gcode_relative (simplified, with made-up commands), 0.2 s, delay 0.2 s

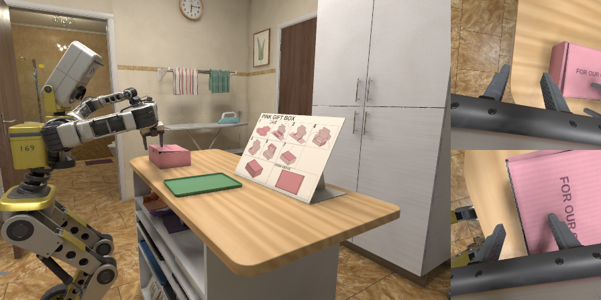R 432 56 94, 11 34 -93, 99 1 12, 68. L 463 285 181, 47 -13 -87, -2 -99 13, 50. Base. Camera 167 -1319 319, 43 88 -18, 90 -44 0

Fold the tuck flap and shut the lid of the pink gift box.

T1 G91 G1 X-0.2 Y0.0 Z-1.5 A0.1 B0.2 C0.0 S68.1
